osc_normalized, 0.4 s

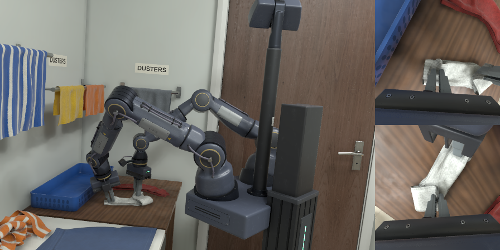R 453 188 42, 1 0 -100, 100 4 1, 5. L 502 289 21, 14 -42 -90, -50 -81 30, 6. Base. Camera -678 1130 552, 67 -73 -13, -73 -68 8

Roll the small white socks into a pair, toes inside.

[-0.039, -0.021, 0.077, -0.002, 0.001, 0.027, 1.00, 0.003, 0.000, -0.003, -0.004, -0.001, 0.019, 0.85, 0.000, 0.000, 0.000]
